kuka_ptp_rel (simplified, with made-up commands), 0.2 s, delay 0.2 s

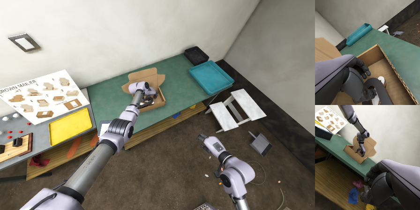R joints -30 29 138 41 -47 -18, 359 -237 133, 28 20 -94, 77 54 35, 30, tips 15 25 124, 22 69 125, 5 69 125, -11 40 66, -27 38 60. L joints 50 -6 33 27 -60 -57, 678 121 42, 0 0 -100, -62 78 0, 36, tips 15 -20 124, 23 -72 125, 5 -71 125, -11 -41 62, -27 -37 58. Torso joints 508. Base. Head 8 62. Camera 224 9 803, 47 7 -88, 14 -99 0

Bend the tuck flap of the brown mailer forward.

R: PTP_REL {A1 3.29, A2 -3.64, A3 -0.97, A4 0.94, A5 -4.07, A6 -5.53}
R: GRIP(29.8)
L: PTP_REL {A1 -1.44, A2 -0.11, A3 4.97, A4 -1.07, A5 -3.16, A6 1.78}
L: GRIP(34.3)
L: SET_thumb({thumb_x -0.1, thumb_y -1.4, thumb_z 0.0})
L: SET_index({index_x -0.1, index_y 1.0, index_z 0.2})
L: SET_middle({middle_x 0.0, middle_y 1.0, middle_z 0.0})
